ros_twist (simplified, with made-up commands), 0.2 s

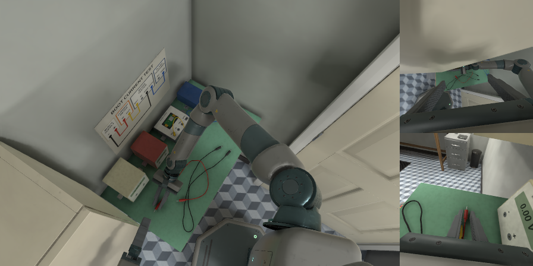R 495 -203 22, 22 66 -72, 95 -30 1, 22. L 453 -46 480, 7 -65 -76, -21 -75 62, 128. Base. Camera 301 -71 1311, 6 -38 -92, -98 -22 3

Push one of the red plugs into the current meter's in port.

right_twist: {linear: {x: 0.001, y: 0.001, z: -0.004}, angular: {x: 0.01, y: 0.02, z: 0.01}}
right_gripper: {position: 0.022}
left_twist: {linear: {x: -0.002, y: -0.001, z: 0.001}, angular: {x: 0.00, y: 0.00, z: 0.00}}
left_gripper: {position: 0.128}
cmd_vel: {linear: {x: 0.000, y: 0.000}, angular: {z: 0.00}}
